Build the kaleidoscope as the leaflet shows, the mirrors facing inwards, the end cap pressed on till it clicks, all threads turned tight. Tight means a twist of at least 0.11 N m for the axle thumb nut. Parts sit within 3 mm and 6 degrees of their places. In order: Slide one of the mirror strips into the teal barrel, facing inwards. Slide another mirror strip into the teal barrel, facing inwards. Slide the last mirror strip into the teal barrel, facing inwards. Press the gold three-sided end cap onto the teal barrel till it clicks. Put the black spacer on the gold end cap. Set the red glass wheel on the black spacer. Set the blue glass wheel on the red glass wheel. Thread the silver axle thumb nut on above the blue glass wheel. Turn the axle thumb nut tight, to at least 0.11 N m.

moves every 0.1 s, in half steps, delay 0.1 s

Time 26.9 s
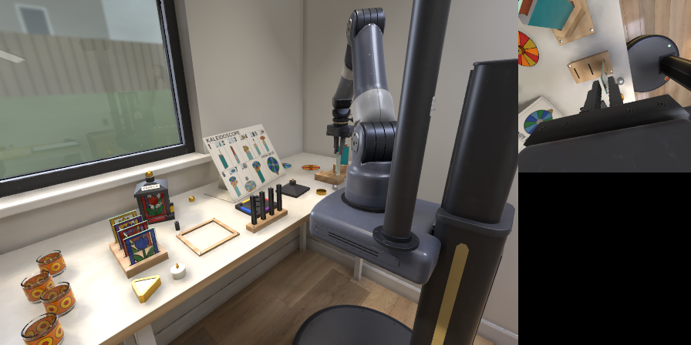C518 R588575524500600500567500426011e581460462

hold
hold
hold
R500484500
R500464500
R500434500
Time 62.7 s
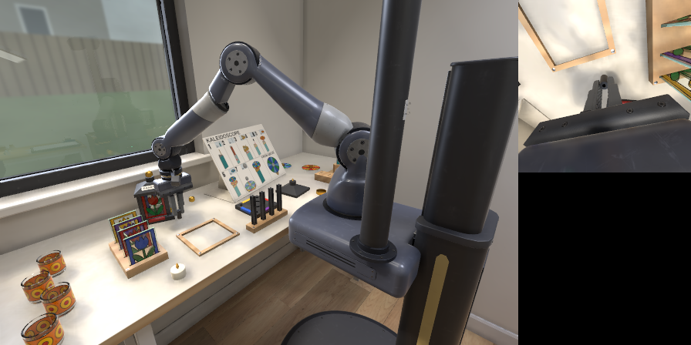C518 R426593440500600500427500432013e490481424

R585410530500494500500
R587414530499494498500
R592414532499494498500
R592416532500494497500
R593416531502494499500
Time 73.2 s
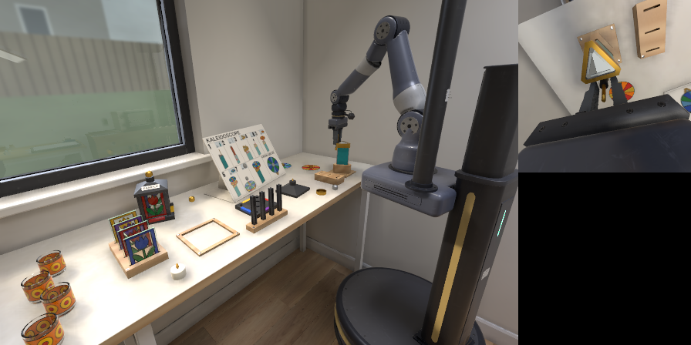C518 R598572564500600500426500433024e626455511

hold
R502482499
R498462501
R487436510500494500500
R469428522500488500506
R440472540500478500500
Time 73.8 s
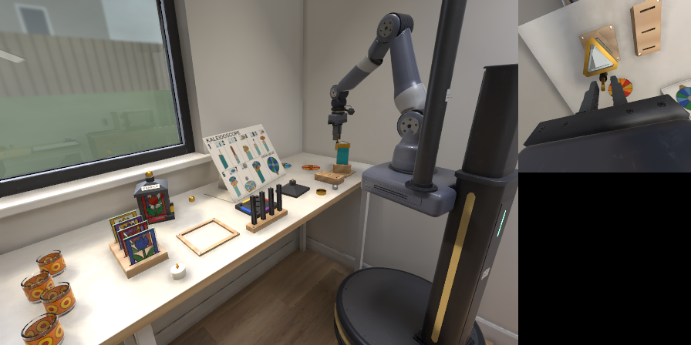C518 R597565565500600500427500431024e627453507

R416532555500470500508
R410570560500466500500
R418586554501468502505
R437600542501476502500
R453608531501482502500
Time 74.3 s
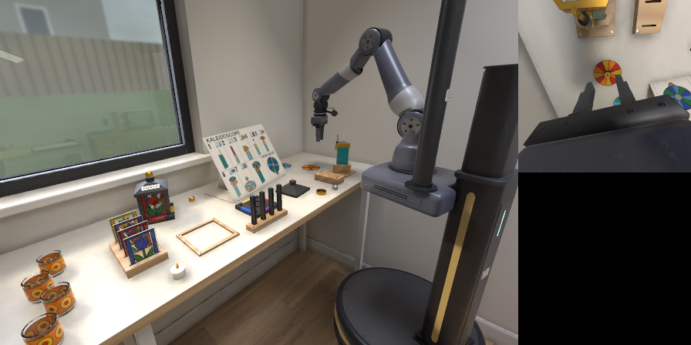C518 R577572579500600500447500415041e614464522

R472606519501490502500
R486592508501494502500
R497566502
R500540500
R502518499
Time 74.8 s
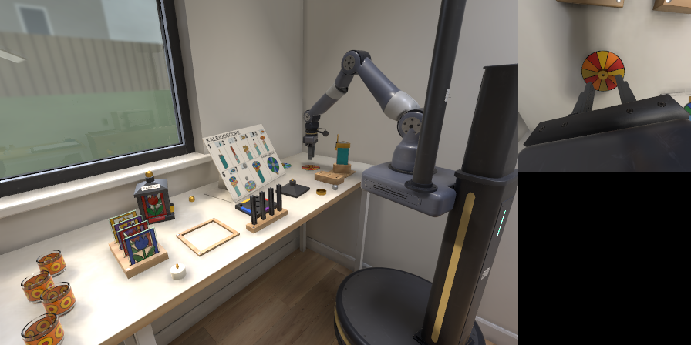C518 R569597584500600500456500410041e603479534

hold
hold
hold
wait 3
R503510500
R502522503
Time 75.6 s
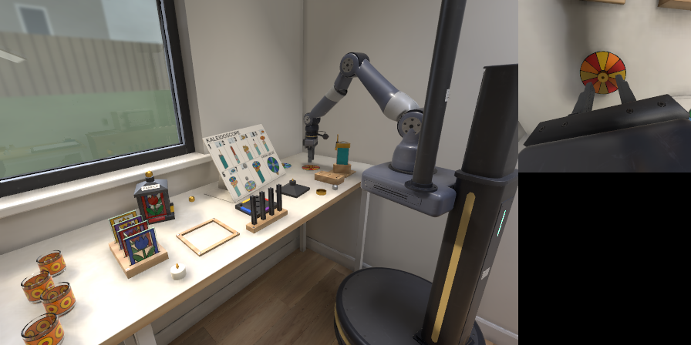C518 R569600584500600500456500410041e603481535

R501532504
R501536504
R501532502
R503522500
hold
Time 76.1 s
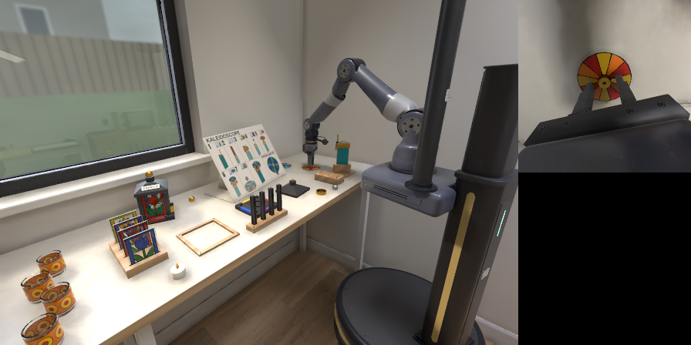C518 R569608585500600500456500410041e601486539

R502500499
R502498499500500500460
hold
hold
hold
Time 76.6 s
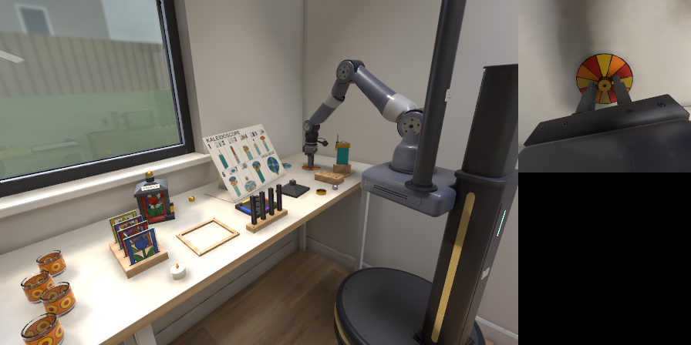C518 R569609585500600500456500410028e600487539

hold
hold
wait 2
R502480499
R502456499
R502420499
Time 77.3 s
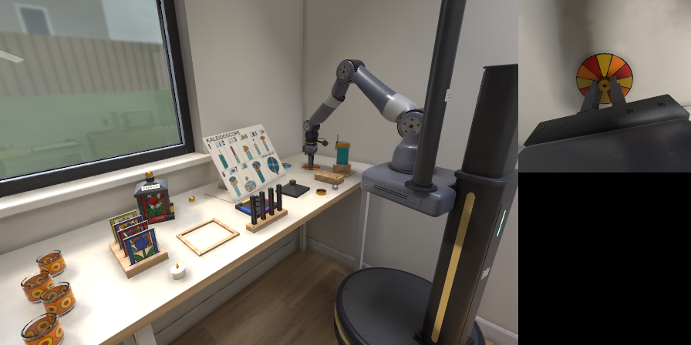C518 R569608585500600500456500410021e601486539

R502392499
R502372499
R503370498
R511368494500504500500
R523372484500508500500
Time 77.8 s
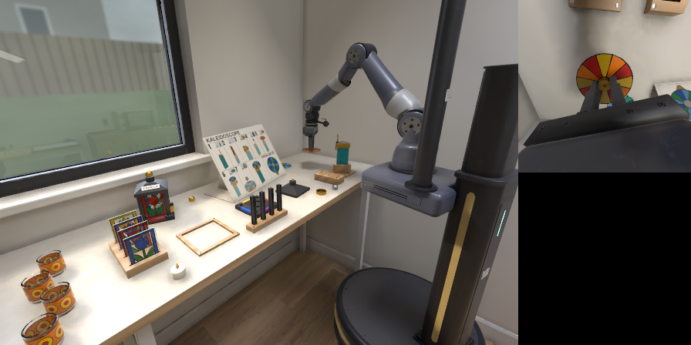C518 R569579585500600500456500410021e608471528

R547386469500516500500
R567404453500524500500
R587436439497530500500
R598464431497534500500
R590494437499532498500
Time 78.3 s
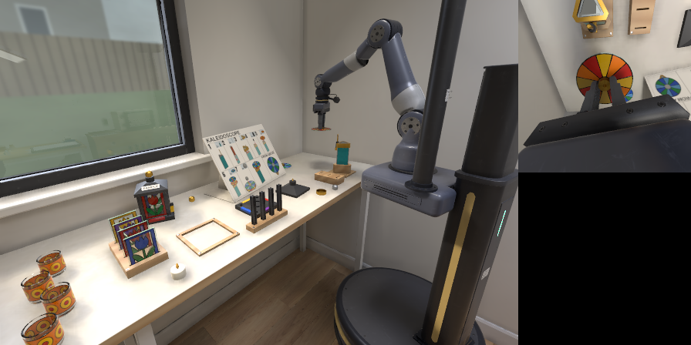C518 R583552575500600500441500419021e623455511

R570514450500526500500
R542526469500516500500
R520526487
R508516497
hold
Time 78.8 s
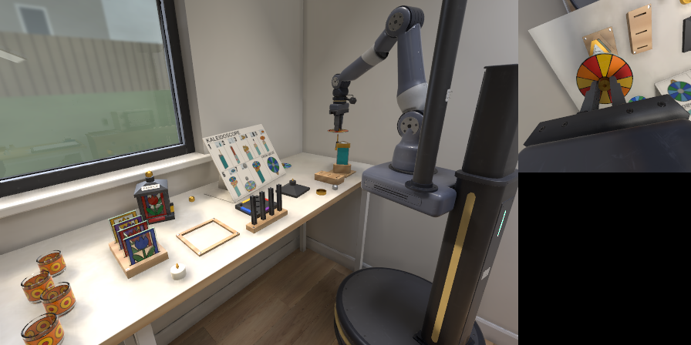C518 R598554564499600500426500433021e631450501

R502500499
hold
hold
R500498500
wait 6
R502502499
R501506502
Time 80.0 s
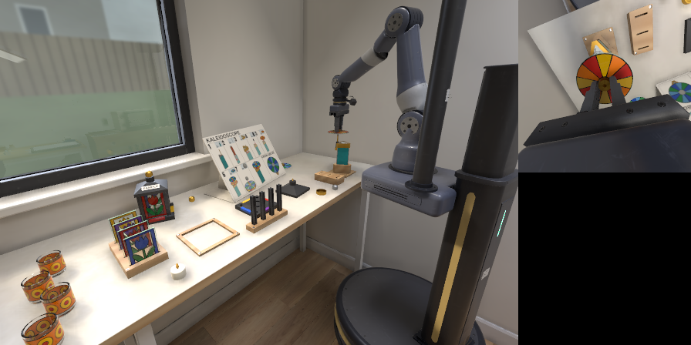C518 R599556563500600500426500433021e631450501

R501508502
R501510502
R502510499500502497500
R502510499499502493500
R500508500499500488500
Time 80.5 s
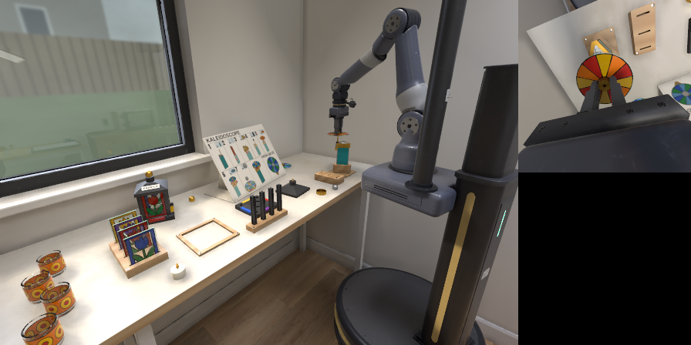C518 R599559564501600500426501433021e630451503

R500508500502498493500
R502504499510500510500
R503502498508500519500
R504502499490500513500
R501502502480500500500
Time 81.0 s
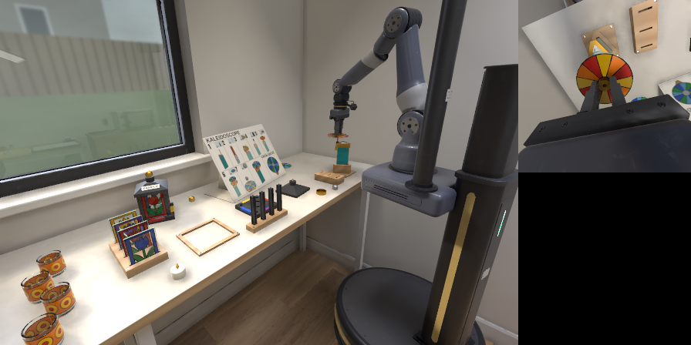C518 R599561563497600503426500433021e630451502

R500502500493500485500
R500502497509500483500
R500500497517500502500
R503502500515500516500
R503504500499500508500
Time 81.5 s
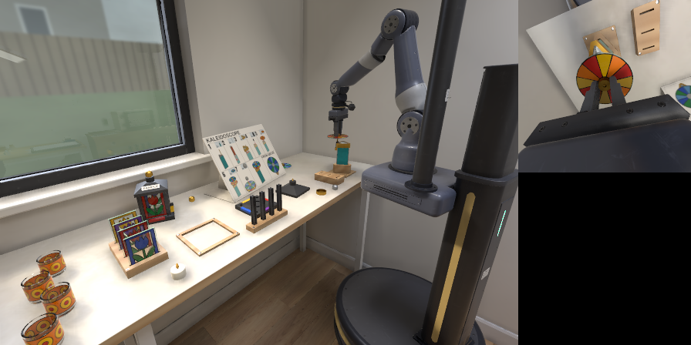C518 R599561564501600504426503433021e629451504

R500506500489500499500
R500504500492500496500
hold
hold
hold
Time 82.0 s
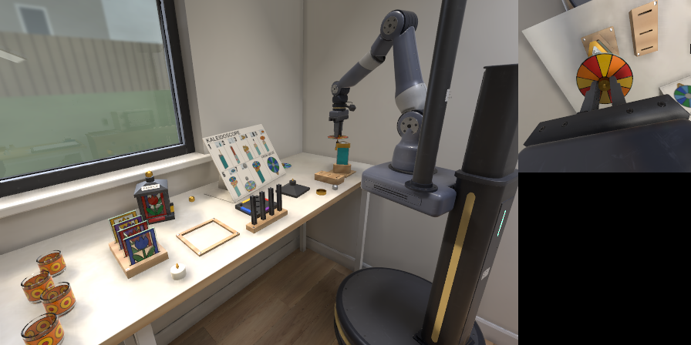C518 R599563564500600500426500433021e629452505

hold
R502510499
R502520499
R500522500
R502518499
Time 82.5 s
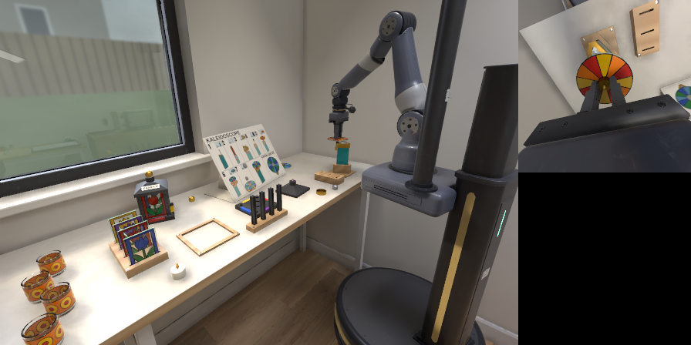C518 R599566564500600500426500433021e628452506

R502510499
R502504499500500500511
hold
hold
hold
